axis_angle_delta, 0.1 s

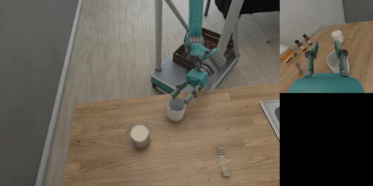R 968 358 1054, 100 -3 -7, -5 -94 -33, 48. Camera 1344 540 1645, -40 -43 -81, -65 75 -8

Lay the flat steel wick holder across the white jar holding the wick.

position: -0.2 2.7 0.6; rotation: 0.94 0.34 -0.05 20.7; gripper: 4.8
